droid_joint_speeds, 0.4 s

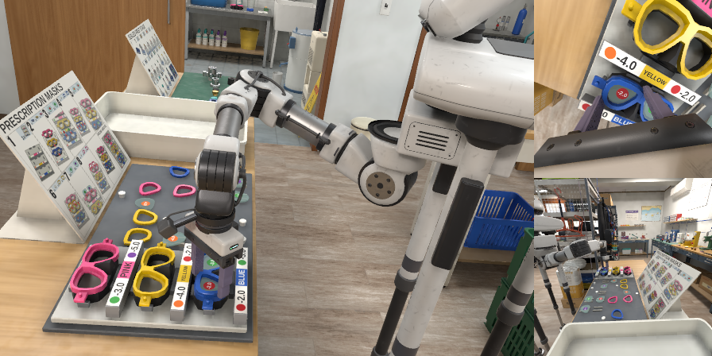R joints 12 107 -87 120 -74 84 46, 503 319 71, 0 1 -100, 89 -46 0, 69. Torso joints 592. Base. Camera 252 901 619, 25 -85 -46, -94 -33 11

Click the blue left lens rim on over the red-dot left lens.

[0.00, 0.01, 0.01, -0.01, 0.01, 0.01, 0.00, 0.46, 0.001, 0.000, 0.000, 0.000]
